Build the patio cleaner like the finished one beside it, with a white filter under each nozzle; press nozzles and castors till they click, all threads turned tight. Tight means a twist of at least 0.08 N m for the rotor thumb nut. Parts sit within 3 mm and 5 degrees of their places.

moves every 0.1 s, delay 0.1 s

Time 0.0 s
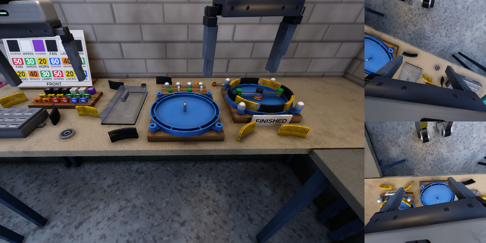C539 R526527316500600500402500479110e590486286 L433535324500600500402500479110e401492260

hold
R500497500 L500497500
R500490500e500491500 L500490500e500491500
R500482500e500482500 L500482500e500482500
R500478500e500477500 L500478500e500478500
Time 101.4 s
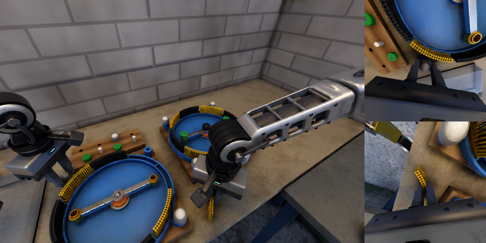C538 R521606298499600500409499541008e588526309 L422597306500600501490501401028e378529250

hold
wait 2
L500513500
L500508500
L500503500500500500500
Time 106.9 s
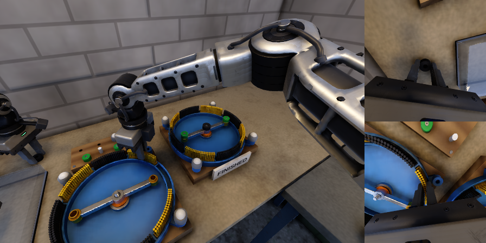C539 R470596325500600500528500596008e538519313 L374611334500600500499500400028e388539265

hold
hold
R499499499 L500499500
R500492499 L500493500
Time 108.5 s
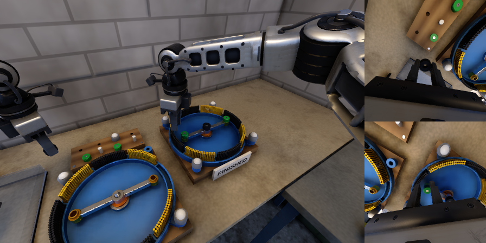C539 R495586348500600500530500595024e558517314 L412585319499600501583501444028e382523254

L561501477500454499500e512490516
L560500477500454499500
L559500477499454499500
L560500477500454499500
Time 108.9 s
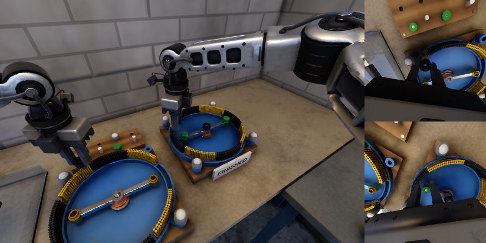C539 R496586348500600500530500595024e558517314 L438585310499600501600501507028e386520260

L560500477500454500500
L560500477500453499500e535487530
L559500477500453499500e540486529
L558500478500454499500e546487528
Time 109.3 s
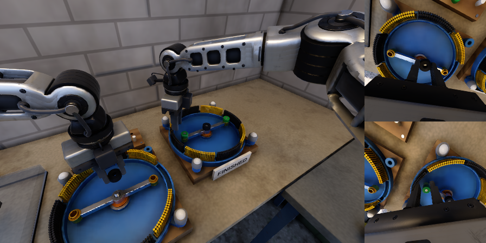C539 R495586348500600500530500595024e558517314 L463585300500600500574500568028e398516272

L548501482500463499500
L531501488499476499500
L514501494499487499500
L504500498
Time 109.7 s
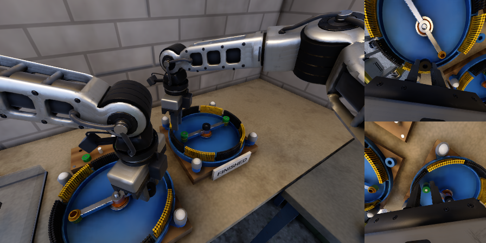C539 R495586348500600500530500595024e558517314 L483585292500600500530500595028e414511282

hold
hold
hold
B502500506
B505500519
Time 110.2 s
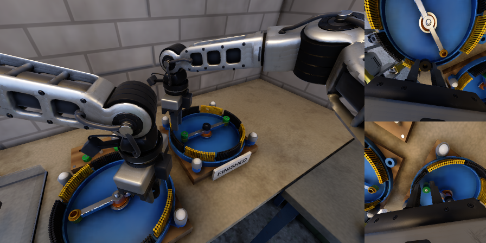C539 R495586348500600500530500595024e558517314 L484585292501600500526500597028e415511282

B510500537
R498500501 B515501552
B517501561
B517501562
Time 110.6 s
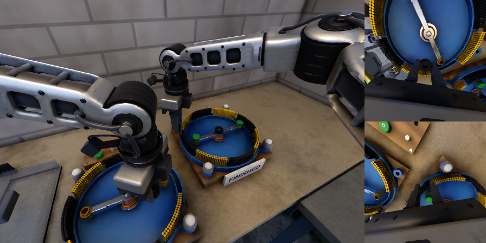C539 R495586349500600500530500595024e557517315 L484585292500600500526500597028e415511282

R500500499 B516501557
B513501544
B507500527
R501500500
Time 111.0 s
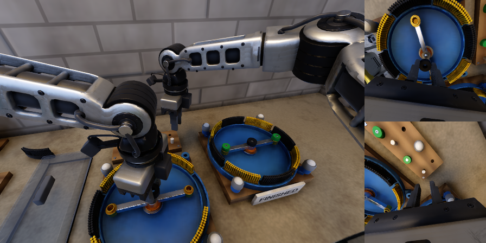C539 R495586348500600500530500595024e558517314 L484585292501600500526500597028e415511282

R503499499
R502500500 L501500500
hold
hold
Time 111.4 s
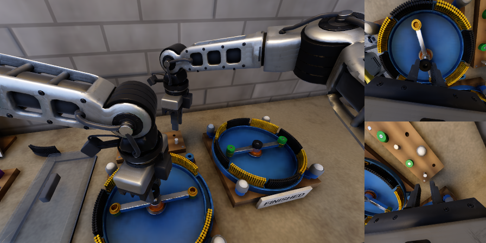C539 R496586349500600500530500595024e558517314 L484585292501600500526500597028e415511282

hold
hold
R498508501 L500508501500496500500
R497517501500499500500 L500516501500493500500
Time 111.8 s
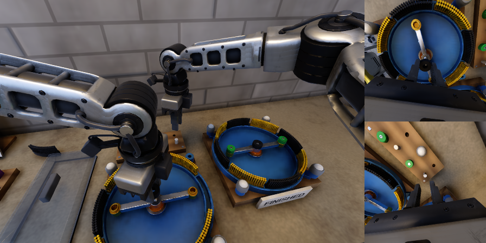C539 R495586349500600500530500595024e558517314 L485585292501600500525500597028e415511282

R498532501 L500518501500494500500
R499540501 L500514500
R500532500 L500509500
R500517500
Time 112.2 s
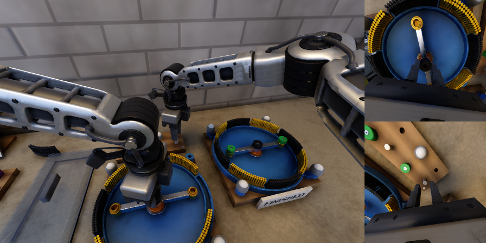C539 R495600349500600500529500596024e556524316 L484592292500600500519500598028e416514284

R500506500 L500502500
hold
hold
R500500500500500500484
hold
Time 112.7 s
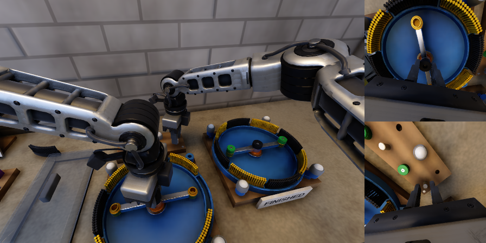C539 R495602349500600500529500596024e555526316 L484592292500600500519500598027e416515284

hold
hold
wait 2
L500502500500525500500
L500502500500549500500
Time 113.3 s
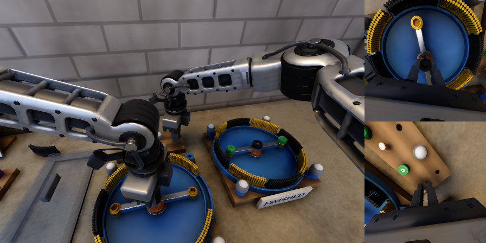C539 R495602349500600500529500596011e555526316 L484592292500600500519500598027e416515284

L500502500500560500500
L500502500500561500500
L500502500500561500500e500504501
L500502500500561500500
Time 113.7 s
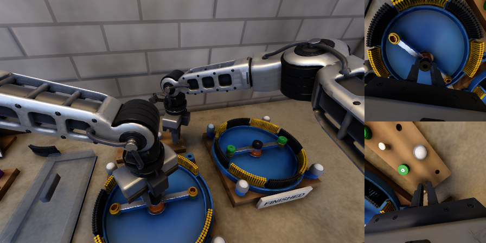C539 R495602349500600500529500596011e555526316 L485592292500600500582500557027e415518284

L500502500500561500500
L500502500500561500500
L499502499500562500500
L499502500500562500500
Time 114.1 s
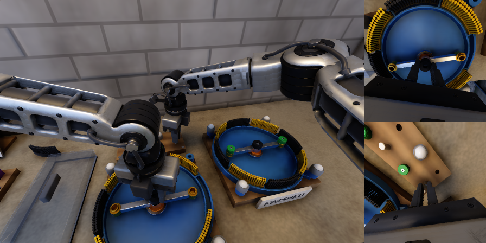C539 R495603349500600500529500596011e555526316 L485593292500600500596500472027e415520285

L499502500500561500500e499502500
L499502500500561500500
L499502500500561500500
L499502500500561500500
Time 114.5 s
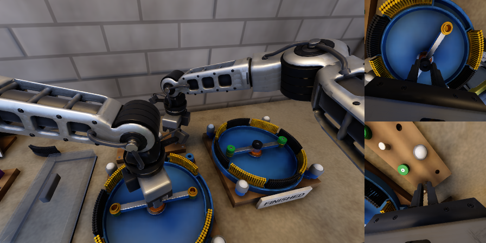C539 R495603349500600500529500596011e555526316 L485593292500600500539500408027e415521285

L499502500500562500500
L499502500500562500500e499502500
L499502500500561500500
L499502501500561500500
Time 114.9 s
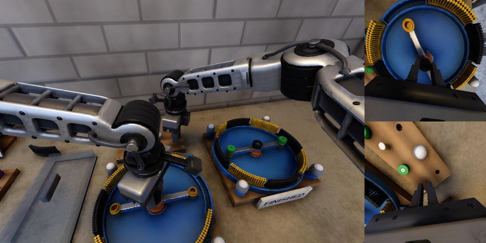C539 R495603349500600500529500596011e555526316 L485593292500600500453500412027e414523285

L499502501500561500500
L499502501500561500500
L499502501500561500500e500501500
L499502501500561500500
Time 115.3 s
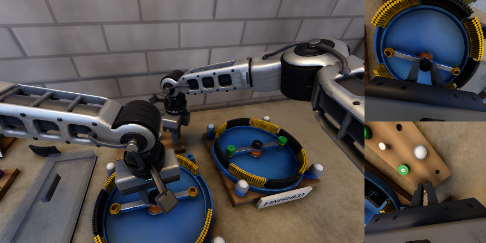C539 R495602349500600500529500596011e555526316 L485593292500600500402500480027e414524285

L500502501500561500500
L500502501500562500500
L500502501500562500500
L500502501500557499510
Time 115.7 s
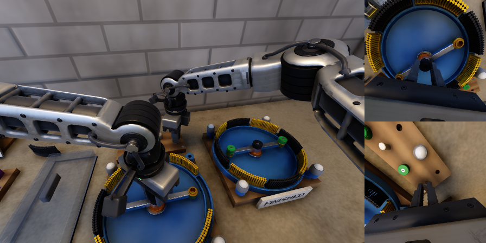C539 R495602349500600500529500596011e555526316 L485593292500600500423500564027e414525285

L500502501500536499508
L500502500500514500500
L500500500
L500499500500496500500e502496500
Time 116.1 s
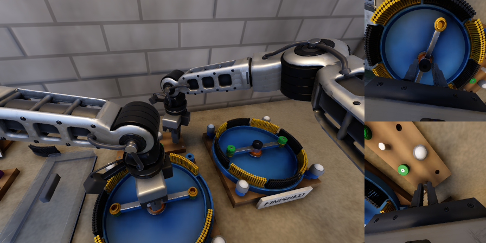C539 R495602349500600500529500596011e555526316 L484593292500600500467500594035e413526285

L500499500500475500500e502496500
L500500500500453500500
L500500500500442500500
L500500500500439500500e501497500
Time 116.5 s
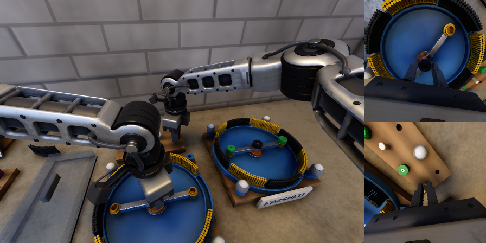C539 R495602349500600500529500596011e555526316 L485593292500600500437500578035e414525285

L500500500500439500500
L500500500500439500500
L500500500500438500500
L500500500500438500500e501495500
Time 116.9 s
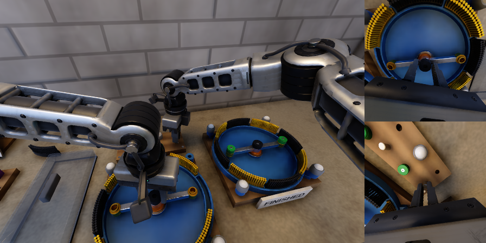C539 R495602349500600500529500596011e555526316 L485593292500600500400500500035e414524285

L500500500500439500500
L500500500500439500500
L500500500500439500500
L500500500500439500500e499495499
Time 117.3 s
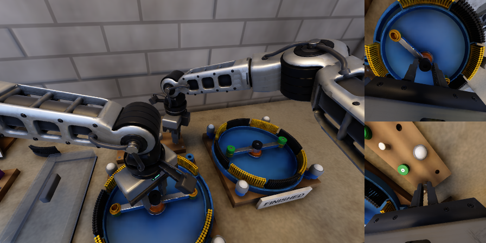C539 R495603349500600500529500596011e555526316 L485594292500600500438500422035e414523285

L500500500500439500500
L500500500500439500500
L500500500500438500500
L500500500500438500500
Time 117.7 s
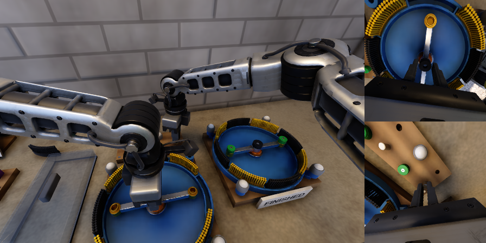C539 R495602349500600500529500596011e555526316 L485593292500600500522500403035e415522285

L500500500500439500500e500494499
L500500500500439500500
L500500500500439500500
L500500500500439500500
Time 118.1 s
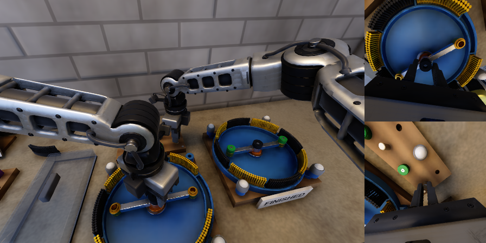C539 R495602349500600500529500596011e555526316 L485593292501600500590499457035e415520284

L500500500500439500500
L500500500500439501500e502492500
L500500500500439500500
L500500500500443500488
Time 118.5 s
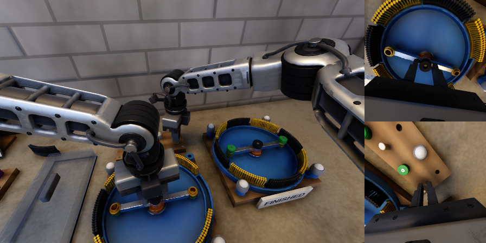C539 R495602349500600500529500596011e555526316 L484593292500600500590500543035e415518284

L500500500500463500500
hold
hold
L500500500500504500500
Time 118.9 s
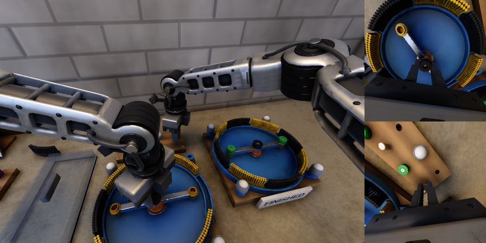C539 R495602349500600500529500596011e555526316 L485593292500600500554499584029e416517284

L500500500500525500500
L500500500500547500500
L500500500500559500500
L500500500500561500500e499501500
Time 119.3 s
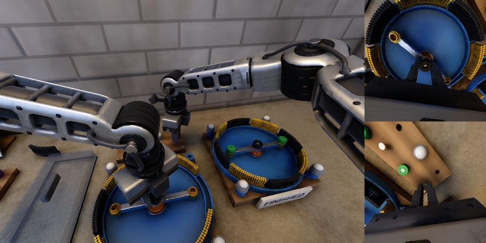C539 R495602349500600500529500596011e555526316 L485593292500600500580499561029e415518284

L500500500500561500500
L500500500500561501500
L499500500500561500500
L499500500500561500500
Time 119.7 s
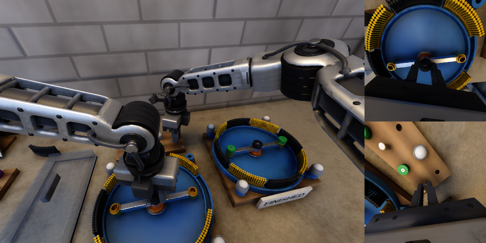C539 R495602349500600500529500596011e555526316 L485593292500600500597500476029e415519284

L499500500500562500500
L499500500500562500500e500502500
L499500500500561500500
L499500500500561500500
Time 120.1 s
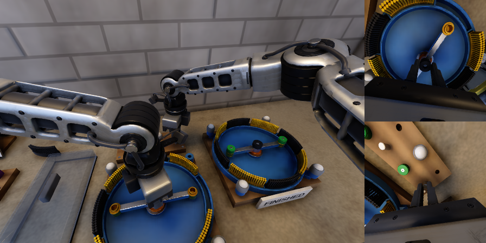C539 R495602349500600500529500596011e555526316 L485593292501600500542500409029e415521285

L499500500500561500500
L499500500500561500500e500501500
L499500500500561500500
L499500500500562500500
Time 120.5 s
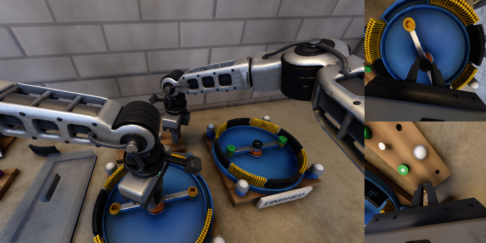C539 R495602349500600500529500596011e555526316 L485593292500600500455500411029e414523285

L499500500500562500500
L499500501500561500500
L500500501500561500500e499499500
L500500501500561500500
